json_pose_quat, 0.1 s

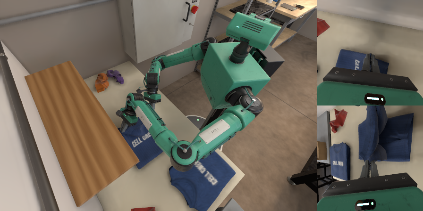R 512 67 981, 8 57 -82, 59 -69 -42, 5. L 695 170 982, 43 37 -82, 54 -84 -9, 4. Base. Camera 593 582 1776, -13 -57 -81, -99 16 5
{"right": {"position": [0.512, 0.067, 0.981], "rotation": [0.270, -0.910, -0.285, -0.131], "gripper": 0.005}, "left": {"position": [0.695, 0.170, 0.982], "rotation": [0.125, -0.920, -0.255, -0.271], "gripper": 0.004}, "base": [0.000, 0.000, 0.000]}

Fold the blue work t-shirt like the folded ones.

{"right": {"position": [0.522, 0.050, 0.957], "rotation": [0.263, -0.913, -0.285, -0.125], "gripper": 0.007}, "left": {"position": [0.705, 0.153, 0.958], "rotation": [0.129, -0.922, -0.257, -0.258], "gripper": 0.000}}
